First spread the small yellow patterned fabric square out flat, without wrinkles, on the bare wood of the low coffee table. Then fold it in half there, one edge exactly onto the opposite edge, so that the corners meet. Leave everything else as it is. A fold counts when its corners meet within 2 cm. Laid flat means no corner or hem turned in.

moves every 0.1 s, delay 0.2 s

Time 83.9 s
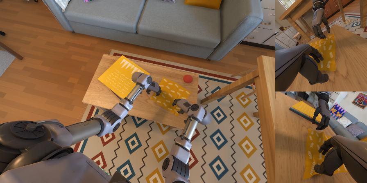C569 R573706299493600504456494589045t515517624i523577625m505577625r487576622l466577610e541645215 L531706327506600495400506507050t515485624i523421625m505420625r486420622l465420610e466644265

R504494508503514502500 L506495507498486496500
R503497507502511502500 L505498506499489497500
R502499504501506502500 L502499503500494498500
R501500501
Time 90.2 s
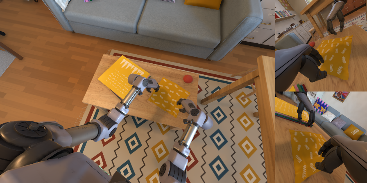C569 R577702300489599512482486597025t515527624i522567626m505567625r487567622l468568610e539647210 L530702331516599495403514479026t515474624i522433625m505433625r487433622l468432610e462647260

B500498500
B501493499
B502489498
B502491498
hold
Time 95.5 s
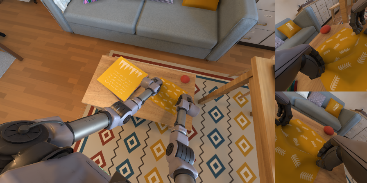C569 R586721317490599507537497593008t515534624i521557625m505557625r488557622l470555610e545634232 L543721345511599493429503430001t516457620i521442623m505440624r488441621l469441609e480634275

R498503500t500505500i499494499m500496500r500495500 L501500500
Rt500505500i500494499m500495500r500495500 L500501499m500502500r500501500l500502500
Rt500507500 Li500503500
Rt500506498i500497499m500499500
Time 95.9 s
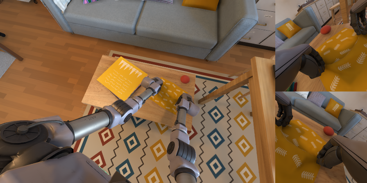C569 R586721319490599507537497593000t515538625i521551626m505551625r489551622l472549609e546633234 L544721346511599493429503430000t516456621i521443623m505442624r488444622l470442609e481633276

Rt501513496i500494498m500497499r500499500 Lt500497499
Rt502519493i499491497m500495498 Lt500496499i500503499m500501500r500501500l500501500
Rt502520493i499491496m500494498
Lm500502500
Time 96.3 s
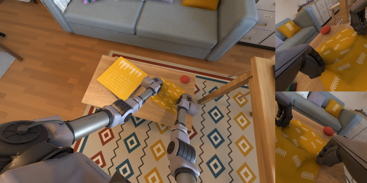C569 R586721319490599507537497593000t515539625i520548625m505550626r489547622l472548609e546632234 L544721346511599493429503430000t516457621i521444624m505443624r488445621l470443609e481632276

Lt500495499i500504499l500501500
hold
Rt501514495i500494498m500498498r500503500l499503501 L498501498t500499499i500502499m500499500r500498501l500498501
R497504495t500498499i501510502m500511501r499511501l498512502 L497501497t500511502i501492501m500490501r499489502l498489502
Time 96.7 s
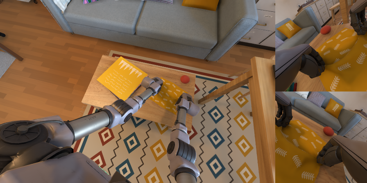C569 R586720319490599508537497593000t515541625i521549625m505549626r489547622l472548609e546632234 L544721346511599493429503430000t516456621i521443624m505444624r489446621l470445609e481633276

R496504493t500478500i502525501m500525501r497530502l494526501 L496501496t499525503i502481501m500484501r498481501l496481501
R496503492t501477500i503529500m500527500r497529500l494527500 L495501496t499529503i502477501m500480501r498478500l495479499
R497502492t500471499m500524500r498521499 L495501496m500483501r498480499
R497503492t500477498i501512498m500519499r499509498l498509499 L494502496t500515500m500487500r499488499l498492499
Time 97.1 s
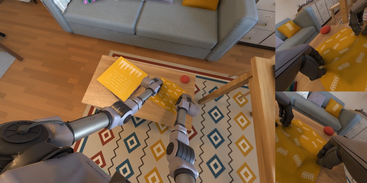C569 R586721318490599507537497593016t515532625i522563628m505563625r488566624l468567611e545633233 L543721345511599493429503430024t515471624i522431626m505433625r487433622l467430611e481634275

R497503492t500481498m500510499 L494502495t500511500m500494500r500496500
R497502491t500488498m500501500 L493502494t500509500m500499500l500499500
R497500493t500495500i500499500m500500501r500499500 L494500495
R498497495t499509501i500496500m500498500r500496500l501497500 L496498497t499505500m500501500r500501500
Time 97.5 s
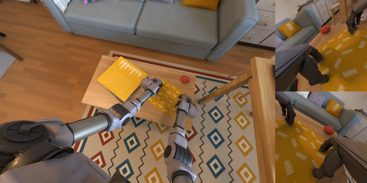C569 R585721315490599507537497593061t516507623i524580625m505585624r486581622l465581610e543636230 L542721344511599493429503430054t516487624i524419625m505418625r486418622l465419609e479636272

R498493497501500500500t500518501i499493500m500497500 L498493498501501499500m500501500
R499487497503499499500t500519500i500493500 L500487499503502498500t500495500i500502500r500503500l501503500
R500485497504498498500t501514499i500494499m500496500r500497500l501497500 L501485499503503497500t500487500i500505500m500502500r501506500l501505500
R500486497504498499500t500494501i501506501m500499501r500503500l499503500 L500486498503503497500t500496500i500500501m500500501r500499500l500499500
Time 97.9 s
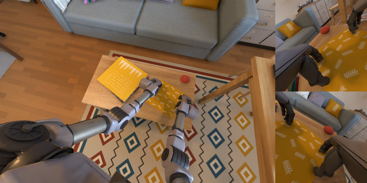C569 R584719313490599508537496593048t515516624i523575625m505582625r486578622l465578610e541639226 L540719343511599494428504431058t515492624i524419625m505419625r486419622l465419609e477639269

R500488499503498499500i501508500 L500487499502502497500i500498500m500499500r500498500
R500490500502499499500 L500490500501501498500t500503500m500499500
R500493501i500502500 L500493501501500499500r500499500
R500496501501500500500
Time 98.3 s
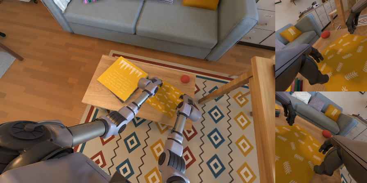C569 R584713313492599513534491594050t515515624i523579625m505581626r486580622l465580610e538642222 L541713342515599497426510433052t515486624i523420626m505420625r486420622l465420609e474641265

L500498500
hold
hold
R500500500
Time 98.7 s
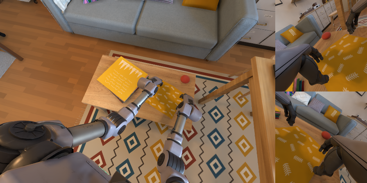C569 R584712313492599514534489594052t515513625i523580626m505581626r486580622l465581610e537642221 L540711342516599498426510433052t515487624i524419625m505419625r486420622l465419609e474642263

hold
R500505500499501500500 L501505501499499500500
R500513500497502501500 L501513502498497502500
R499518501496502502500 L501518503497497503500
R501516502496502501500 L501517502497498503500
R501514501497501501500 L501513502498499502500
